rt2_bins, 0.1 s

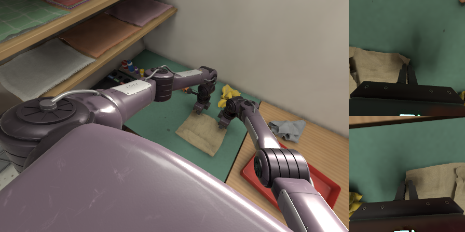R 567 22 13, -4 0 -100, -100 -1 4, 9. L 574 177 13, -4 0 -100, 100 0 -4, 4. Base. Head 35 59. Camera 109 39 748, 42 29 -86, 57 -82 0

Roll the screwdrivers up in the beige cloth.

0 128 128 128 128 128 128 241 128 128 128 128 130 127 254 128 128 128 128 128
